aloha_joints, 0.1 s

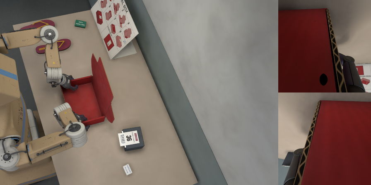R joints 94 0 -124 106 -69 -39 110, 423 -115 22, 56 -3 -83, 2 100 -2, 8, tips 0 -16 146, 0 9 145. L joints 93 8 -124 111 -67 -43 104, 422 147 20, 55 2 -83, -1 100 1, 5, tips 0 14 146, 0 -7 146. Torso joints 469. Base. Camera 234 -587 1760, 29 30 -91, 93 -32 19
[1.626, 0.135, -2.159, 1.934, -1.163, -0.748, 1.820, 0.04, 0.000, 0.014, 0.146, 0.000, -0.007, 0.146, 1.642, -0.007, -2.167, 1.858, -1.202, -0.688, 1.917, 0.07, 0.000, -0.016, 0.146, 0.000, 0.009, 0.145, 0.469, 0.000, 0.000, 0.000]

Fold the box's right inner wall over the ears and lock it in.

[1.602, 0.123, -2.181, 1.925, -1.159, -0.799, 1.833, 0.00, 0.000, 0.008, 0.144, 0.000, 0.002, 0.142, 1.623, 0.009, -2.184, 1.855, -1.168, -0.725, 1.890, 0.00, 0.000, -0.011, 0.143, 0.000, 0.002, 0.142, 0.468, 0.000, 0.000, 0.000]
